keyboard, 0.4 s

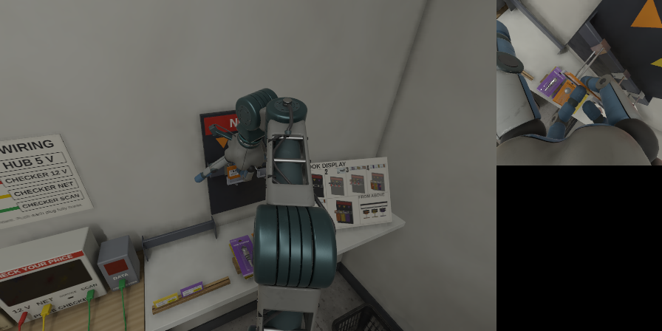R -26 346 564, -18 86 48, 92 -3 40, 128, tips 0 -126 136, 16 0 161, 0 21 125, 4 0 146. Base. Camera 727, 0 50 87, 100 0 0

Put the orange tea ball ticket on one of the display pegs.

> d1 f12 k1 j2 x1
